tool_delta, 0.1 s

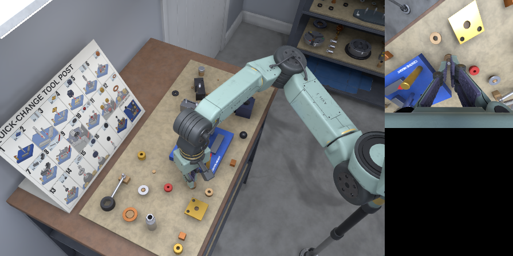R 7 855 453, -1 100 -1, -83 -1 -56, 6. Base. Camera 906, 1 80 60, 100 -1 0

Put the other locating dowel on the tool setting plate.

R500500492500500500494 B500500500
